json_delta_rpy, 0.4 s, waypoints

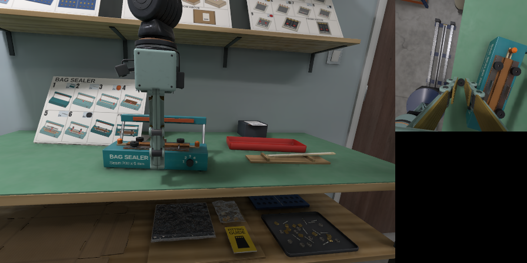R 576 -343 67, 0 -1 -100, 4 -100 1, 22. Base. Camera 541 101 237, -14 -96 -23, -99 13 4

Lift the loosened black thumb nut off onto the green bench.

{"arm": {"position": {"x": 2.3, "y": 2.5, "z": -33.2}, "rotation": {"roll": 0.4, "pitch": 0.0, "yaw": -20.6}, "grip": 0.10}, "base": {"forward": -0.1, "left": 0.0, "turn_left": 0.0}}
